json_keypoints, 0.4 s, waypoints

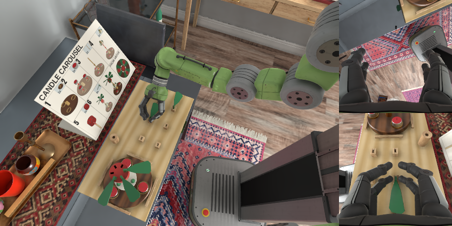R 512 -187 73, 17 69 -71, 97 -24 0, 11, tips 18 -13 146, 18 14 146, -18 14 146, -18 -14 146. L 418 298 201, 3 -1 -100, -60 -80 -1, 126, tips 18 74 147, 18 -74 147, -18 -74 147, -18 74 147. Base. Camera 405 187 894, 3 -44 -90, -99 -13 4
{"right": {"points": [491.1, -269.0, 158.2, 496.9, -182.9, 73.4, 527.0, -190.4, 73.5], "thumb": [18.4, -13.4, 146.1], "index": [18.4, 13.6, 146.1], "middle": [-18.4, 14.1, 146.1], "ring": [-18.4, -14.0, 146.4]}, "left": {"points": [415.4, 298.7, 321.3, 374.6, 239.3, 200.7, 462.2, 356.2, 202.0], "thumb": [18.4, 74.0, 146.6], "index": [18.4, -74.1, 146.5], "middle": [-18.4, -74.1, 146.5], "ring": [-18.4, 74.1, 146.5]}, "base": [0.0, 0.0, 0.000]}

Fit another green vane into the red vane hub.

{"right": {"points": [491.4, -268.8, 153.3, 498.2, -182.9, 68.4, 526.6, -190.0, 68.6], "thumb": [18.4, -11.5, 146.1], "index": [18.4, 11.8, 146.2], "middle": [-18.4, 12.1, 146.1], "ring": [-18.4, -11.4, 146.4]}, "left": {"points": [415.3, 298.8, 321.4, 374.5, 239.3, 200.8, 462.2, 356.3, 202.0]}}
